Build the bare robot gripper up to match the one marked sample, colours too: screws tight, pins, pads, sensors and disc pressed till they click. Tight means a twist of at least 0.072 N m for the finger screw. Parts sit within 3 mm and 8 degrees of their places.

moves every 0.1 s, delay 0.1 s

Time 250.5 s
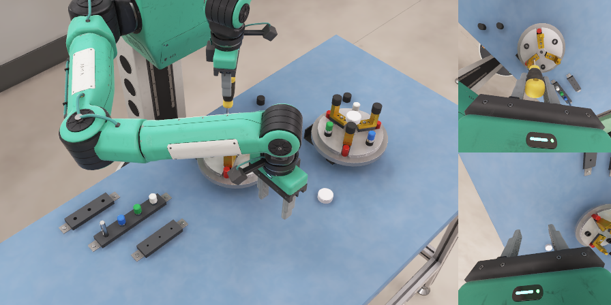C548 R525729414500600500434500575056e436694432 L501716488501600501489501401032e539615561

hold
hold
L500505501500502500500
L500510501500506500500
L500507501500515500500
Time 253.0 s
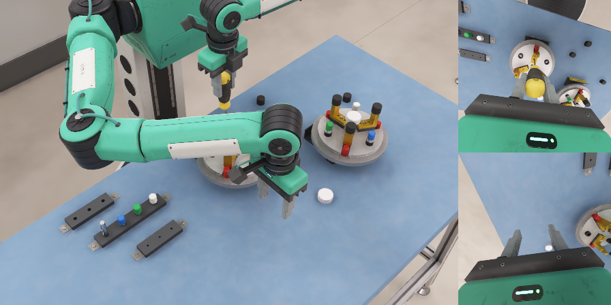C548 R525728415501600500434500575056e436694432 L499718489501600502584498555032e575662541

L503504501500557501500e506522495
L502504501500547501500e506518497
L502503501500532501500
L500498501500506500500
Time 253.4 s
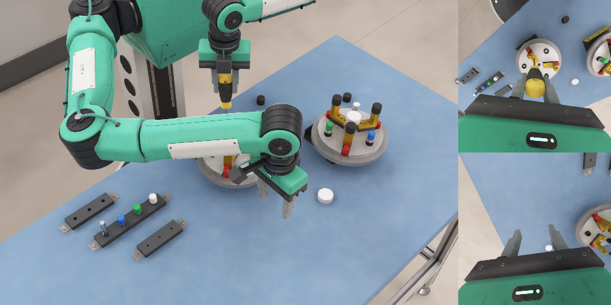C548 R525728415501600500434500575056e436694432 L500718489501600502598499483032e577668540

L499492501499481500500
L498491501499460500500
L498494502499448500500e496482505
L498498502500443499500e495480506
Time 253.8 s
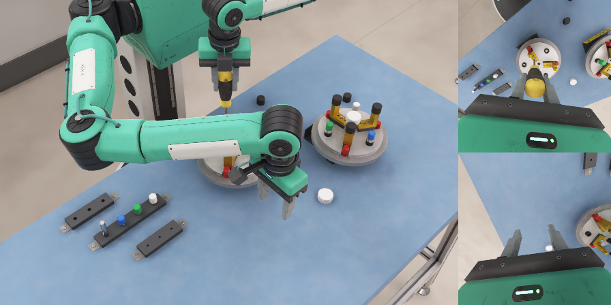C548 R525729414500600500434500575056e436694432 L499716489501600502600499509032e576665541

L498499501500442499500
L498499500499442500500e494481505
L499499500499441500500
L500499500499441500500
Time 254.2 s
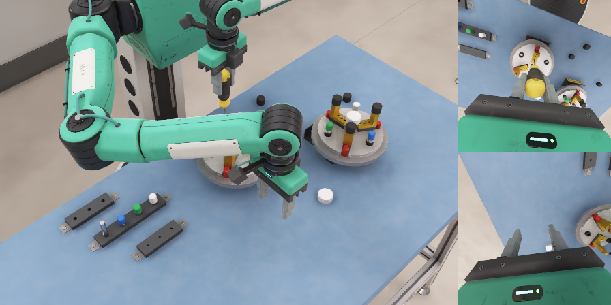C548 R525728414501600500434500575056e436694432 L498716489501600502557498582032e573655543

L499499500500442500500e490479507
L500498500500442499500
L500498500499442499500
L501498500499441500500
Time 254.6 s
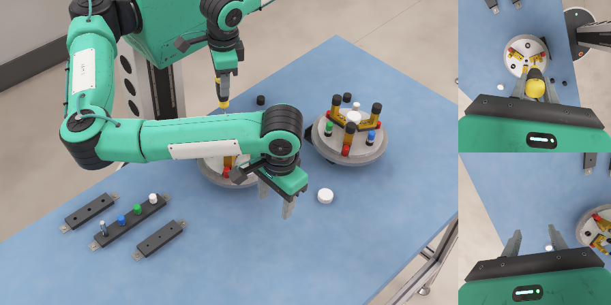C548 R525729414500600500434500575056e436694432 L498716488501600502462498592032e567643547

L503499500500442500500e486478509
L503499500500442499500
L502499501499442499500
L502499502499441499500
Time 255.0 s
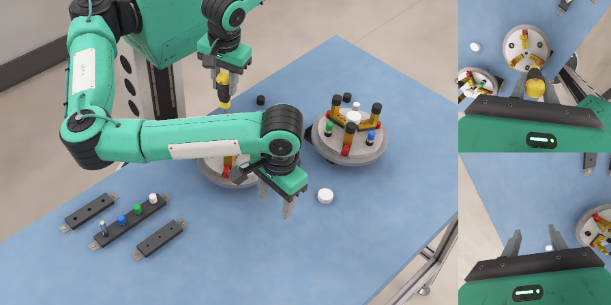C548 R525729415500600500434500575056e436694432 L499716487500600502408499539032e562635550

L502499502500441499500e477476509
L502499502500442499500
L502500503500442499500
L502500504500442500500
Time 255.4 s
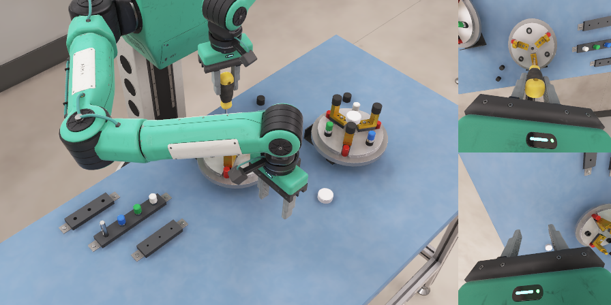C548 R525728415500600500434500575056e436694432 L500716488501600501417501444032e550623556

L502499504499444500500e469481510
L502499503500454499500
L501499503500466499500
L500499502500482499500
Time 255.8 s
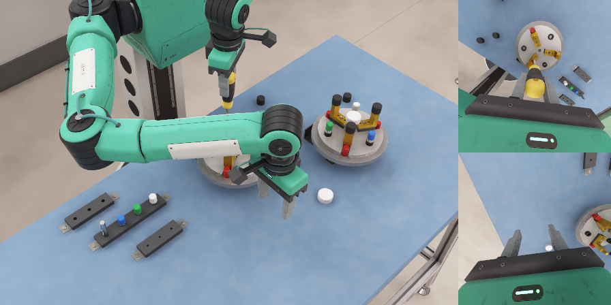C548 R525728415501600500434500575056e436694432 L501716488500600501479501402032e538615560

L500499502
hold
hold
L500505502500502501500
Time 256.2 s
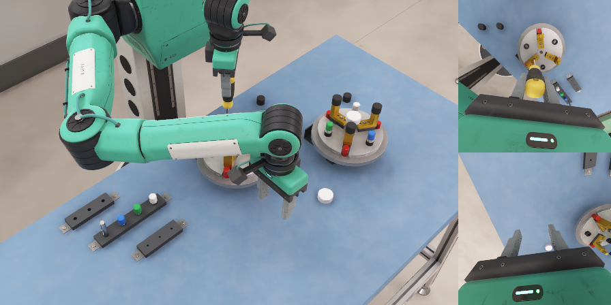C548 R525729414500600500434500575056e436694432 L501716488501600501489502401032e537615561

L500510501500505501500
L500507500500515500500
L500504500499527500500
L500504500499541500500
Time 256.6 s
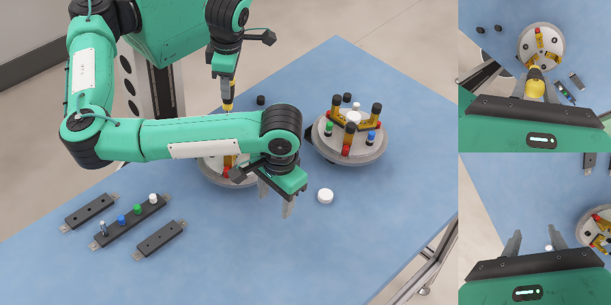C548 R525728415501600500434500575056e436694432 L501718488501600502473502404032e541618558

L499504499500553501500
L499504499500558501500
L499504500500558502500e530526487
L498504501500558502500e527526487
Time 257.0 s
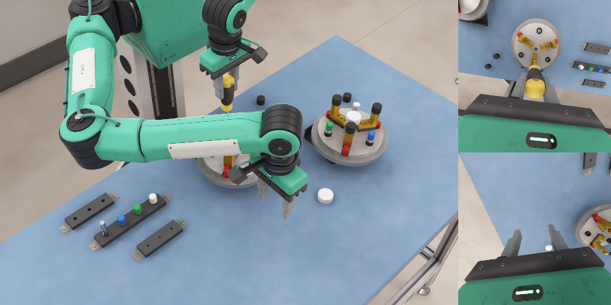C548 R525729414501600500434500575056e436694432 L500718487501600502413502451032e554627554

L498504501500559501500e525527487
L498504501500559501500e524529487
L498504502500558502500e523529488
L499504502500559502500e521529489
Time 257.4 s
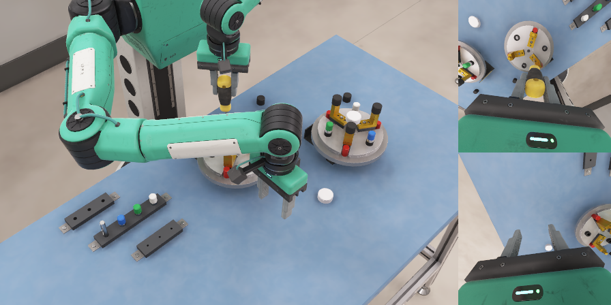C548 R525728415501600500434500575056e436694432 L499718487501600502403501525032e561634550

L499504503500559502500e519529489
L499504503500559502500e517529490
L499504503500559501500e515528490
L500504503500559501500e514528491
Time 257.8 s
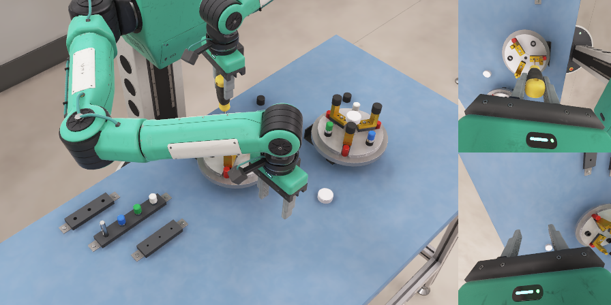C548 R525729415501600500434500575056e436694432 L498718488501600502468499595032e569647545

L500504503500559502500e513527492
L501504503500559502500e512527493
L501504503500559502500e511526494
L502504502500558501500e510526494
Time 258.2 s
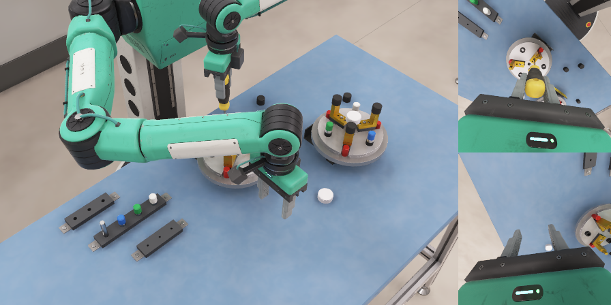C548 R525728415501600500434500575056e436694432 L498718489501600502543498590032e572654543

L502504502500558501500e509525494
L502504501500558501500e508523495
L503504501500557501500e507521496
L502504501500547501500
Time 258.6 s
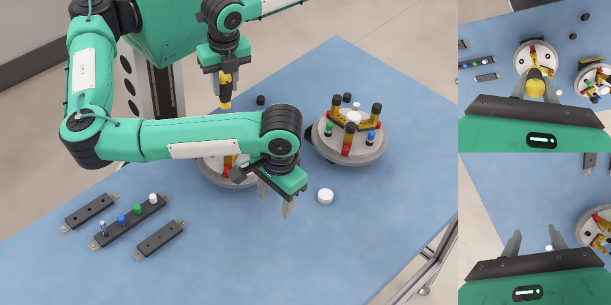C548 R525728415501600500434500575056e436694432 L499718489501600502599499514032e576665540

L502503500500532501500
L500498501500507500500
L499492501499481500500
L498491502499460499500
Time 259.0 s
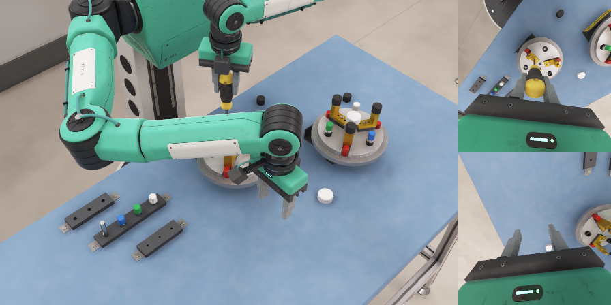C548 R525729414500600500434500575056e436694432 L500718489501600502598500481032e576667540

L498494502499448499500e496481505
L498498502499443500500e495479506
L498499501499442500500
L498499500500441500500
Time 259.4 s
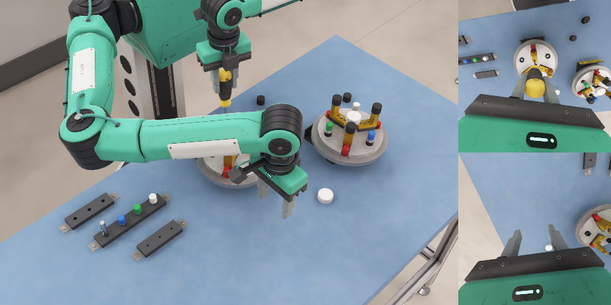C548 R525728415501600500434500575056e436694432 L499716489501600501581499559032e574657543

L498498500500442500500e492480506
L499499500500442499500
L500499500499441499500
L501499500499441499500e490479508
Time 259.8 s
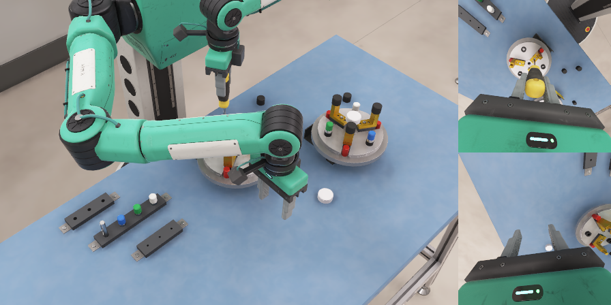C548 R525729414500600500434500575056e436694432 L498716488501600502516498599032e571650545

L501498500499442500500
L501498499499442500500e487478508
L501498500500441500500
L502499501500442499500
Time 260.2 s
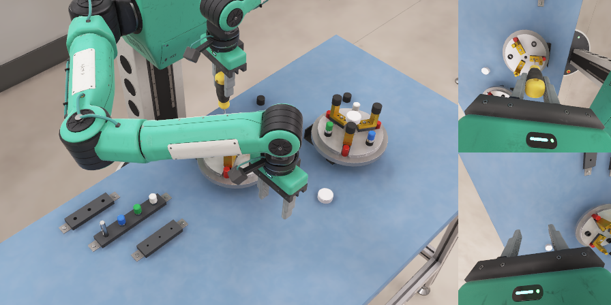C548 R525728414500600500434500575056e436694432 L499716487500600501426499567032e564637549

L502499501499442499500e481477509
L502499501499442499500
L502498502500442499500e476477510
L502499503500442500500
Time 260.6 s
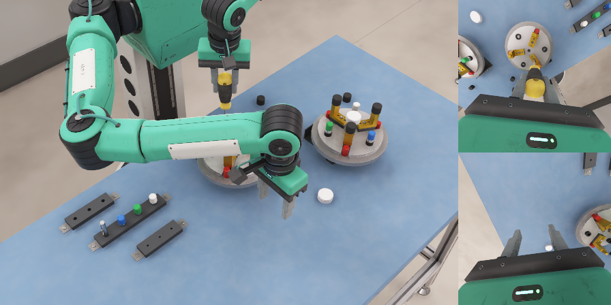C548 R525729414500600500434500575056e436694432 L500716487500600501401501485032e555627554

L502500503499442499500
L502500503499441499500e469479509
L502500504500444499500
L501499504500454500500
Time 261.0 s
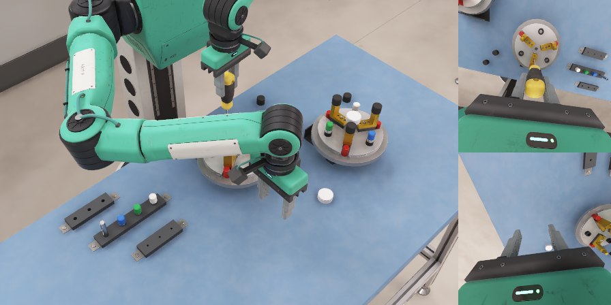C548 R525728414500600500434500575056e436694432 L501716488501600501449501414032e542617559

L501499503500466500500
L501499502500482499500
hold
hold
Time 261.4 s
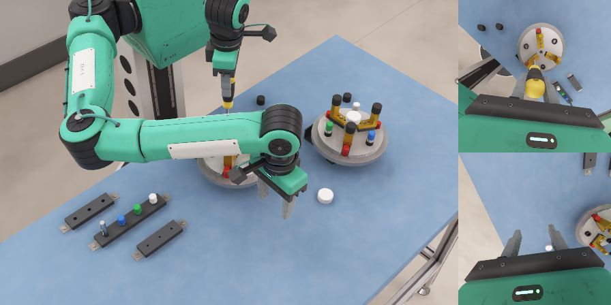C548 R525728415500600500434500575056e436694432 L501716488501600501488501401032e536615561

L500499502500500501500
hold
hold
L500505502500502500500
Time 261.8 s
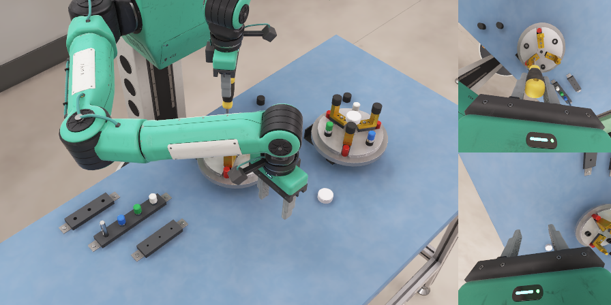C548 R525729414500600500434500575056e436694432 L501716488500600502489502401032e537615561

L500509501500506500500
L500507501500515500500
L500504501500527500500
L500504500500541500500
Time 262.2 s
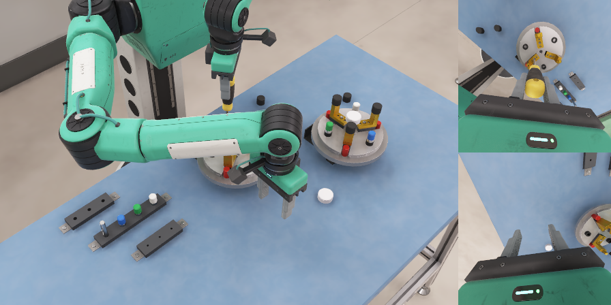C548 R525728415501600500434500575056e436694432 L501718488501600501473502404032e540617559

L499504500500552501500e529521487
L499504500500557501500e531524487
L499504500500559501500e531526486
L499504500500559502500e530527486
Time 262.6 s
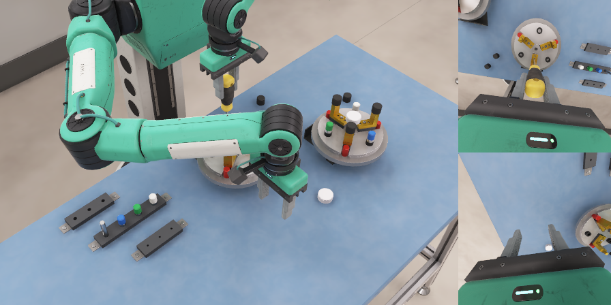C548 R525729415500600500434500575056e436694432 L500718488501600501419502441032e549623555

L498504501500559502500
L498504501500558501500
L498504502500558501500
L498504502500559502500e521529489
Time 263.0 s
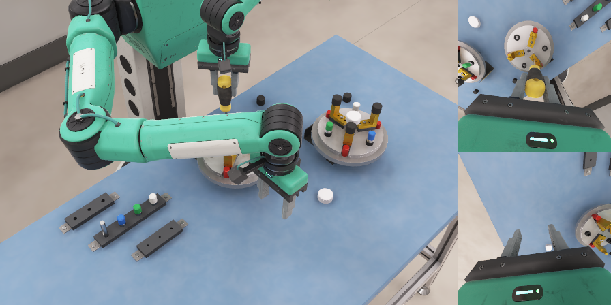C548 R525729415501600500434500575056e436694432 L499718487501600502403501525032e560633550

L499504502500559502500e519528490
L499504503500559502500e517529490
L499504503500558502500e516528490
L500504503500559502500e515528491
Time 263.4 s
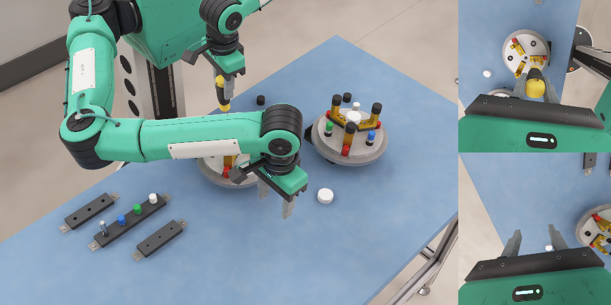C548 R525728415501600500434500575056e436694432 L499718488501600502458499591032e567644547

L500504503501559502500e513528491
L500504503500559501500e512528492
L501504503500559501500e511526493
L502504502501558502500e511526494
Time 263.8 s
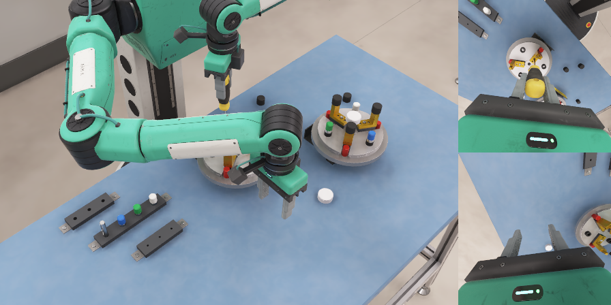C548 R525729415501600500434500575056e436694432 L499718489502600502553498585032e573656543

L502504502501559502500e509525494
L502504502500559501500e508524494
L502504502500557501500e506523494
L502504501500547501500e505519496
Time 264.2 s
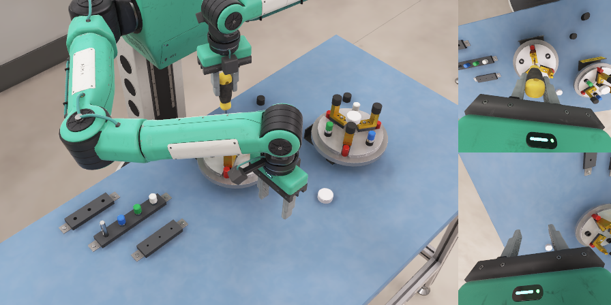C548 R525728415501600500434500575056e436694432 L499718489501600502597499525032e575662541

L501503501500533501500
L500498501500506500500
L499492501500481500500
L498491501499460499500
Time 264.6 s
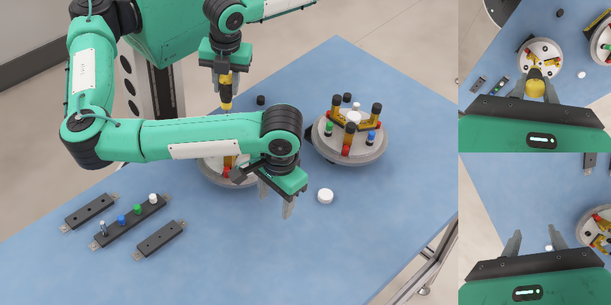C548 R525729414500600500434500575056e436694432 L500718489501600502598500481032e576666540

L498495502499448499500e496481505
L498498502499443500500e495480506
L498498501500442500500
L499499501500441500500
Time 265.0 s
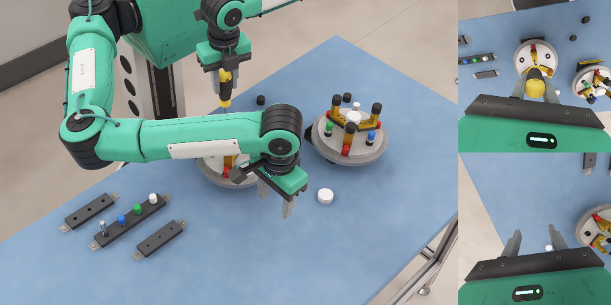C548 R525728415501600500434500575056e436694432 L499716489501600502581499559032e574657543

L499499500499441499500e492479506
L499499500499441499500
L499498500499441500500e490478507
L501498500500442500500
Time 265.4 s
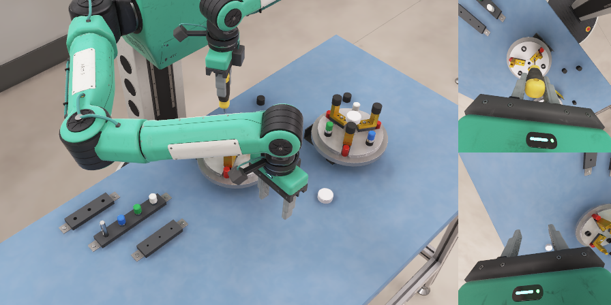C548 R525728415500600500434500575056e436694432 L498716488501600502505498600032e569647546

L502498500500442499500e487478508
L501499500499442499500
L501499500499442499500
L502499501500442500500e483477509
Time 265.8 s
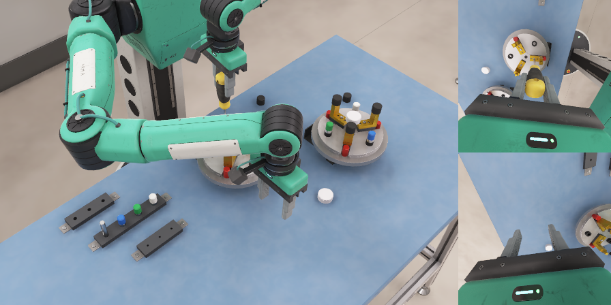C548 R525729414500600500434500575056e436694432 L499716487500600501426499567032e563637550

L502499501499442500500
L502498502499442499500
L502499502500441499500
L502500502500442499500e473478509
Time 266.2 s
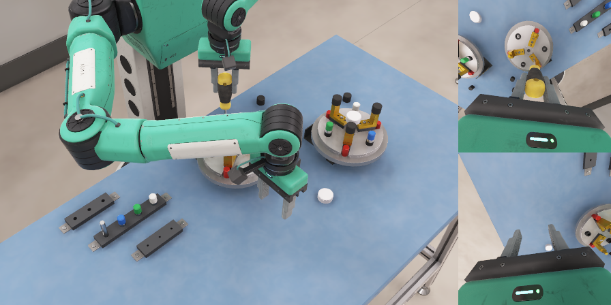C548 R525729414500600500434500575056e436694432 L499716487500600501400500496032e557629553

L502500503500442499500
L502499504500442499500
L502499504499443499500
L501499503499454499500
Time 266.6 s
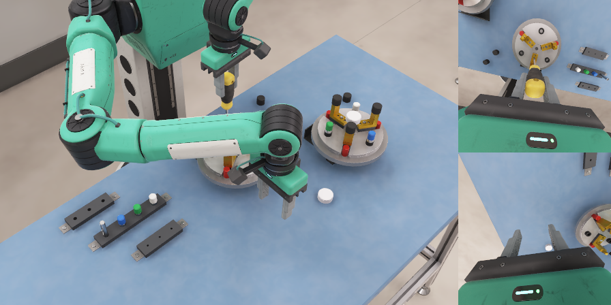C548 R525729414500600500434500575056e436694432 L500716488501600502440502420032e544619558

L500499503500467500500
L500499502500482500500e494499499
L501499502500494500500
hold
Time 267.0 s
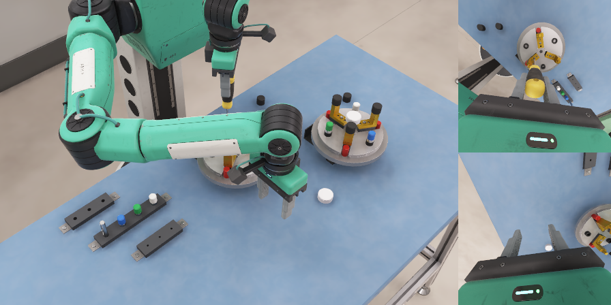C548 R525728414501600500434500575056e436694432 L501716488501600501489501401032e536615561

hold
L499505502500502500500
L500510501500506500500
L500508501500515500500
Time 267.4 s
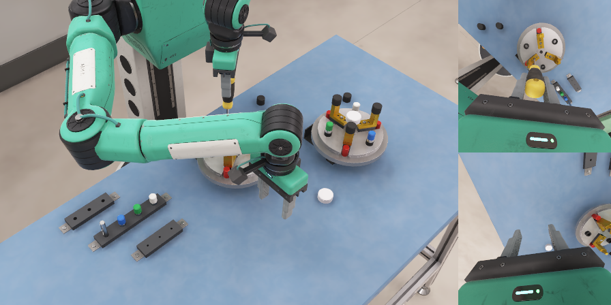C548 R525728415501600500434500575056e436694432 L501718488501600501486501401032e537615560

L500504501500526500500
L500504500500541501500
L500504499500553501500
L500504500500558501500
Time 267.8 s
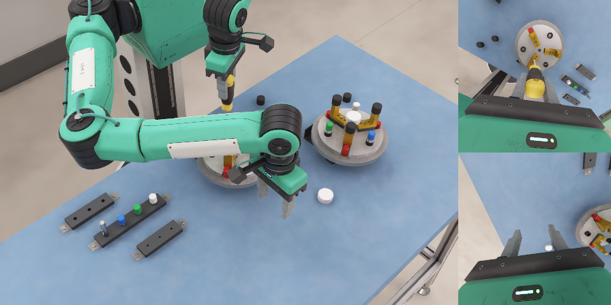C548 R525728415501600500434500575056e436694432 L500718488501600501451502413032e543619557

L499504500500559501500e531526487
L499504501500559501500e528527487
L498504501500559501500e526528487
L499504501500559502500e525529487
